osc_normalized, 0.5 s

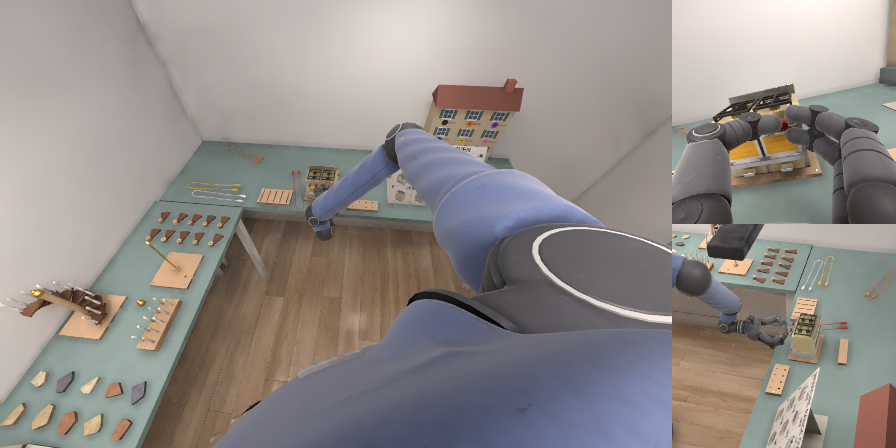R 871 -429 124, 83 -55 1, -53 -80 -28, 3, tips 0 -14 159, 15 10 159, -15 13 160. Base. Camera 124 -43 934, 53 -29 -80, -49 -87 0

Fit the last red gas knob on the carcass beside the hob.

[0.016, -0.022, -0.009, 0.002, 0.001, -0.014, 1.00, 0.000, 0.000, 0.000, 0.000, 0.000, 0.000, 0.000, 0.000, 0.000, 0.000, 0.000, 0.000]
